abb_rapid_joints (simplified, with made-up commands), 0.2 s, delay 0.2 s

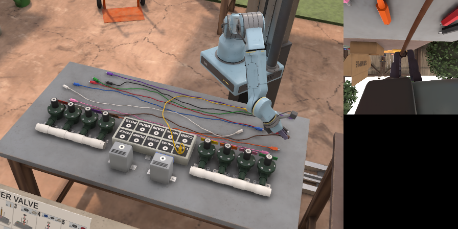R joints -57 52 8 89 47 50 33, 240 604 69, -49 49 -72, -57 -80 -16, 13. Torso joints 522. Base. Camera 1264 1303 1268, -39 -60 -69, -85 52 3
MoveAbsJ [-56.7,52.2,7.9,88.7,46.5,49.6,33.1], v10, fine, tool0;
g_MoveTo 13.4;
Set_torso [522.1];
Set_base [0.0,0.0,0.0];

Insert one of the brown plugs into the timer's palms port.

MoveAbsJ [-54.7,44.8,5.6,94.1,36.5,49.1,25.4], v200, fine, tool0;
g_MoveTo 0.0;
